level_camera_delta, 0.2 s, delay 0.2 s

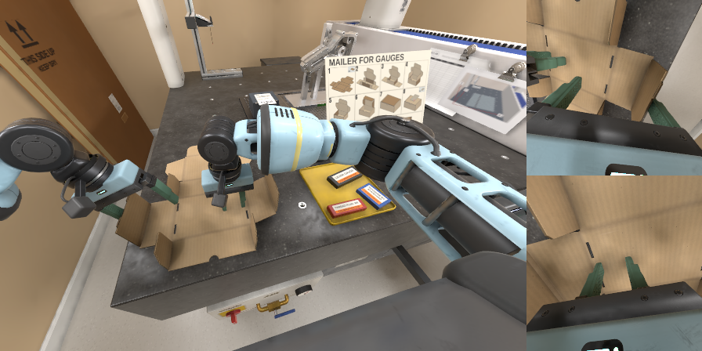R -82 398 280, 0 100 1, -97 0 -24, 40. L -264 350 234, 34 94 8, -91 35 -21, 110. Base. Head -14 46. Camera 400, 0 72 70, 100 0 0

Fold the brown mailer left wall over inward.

R500507500500500500501 L511543504492500532500 B500500500 E499500
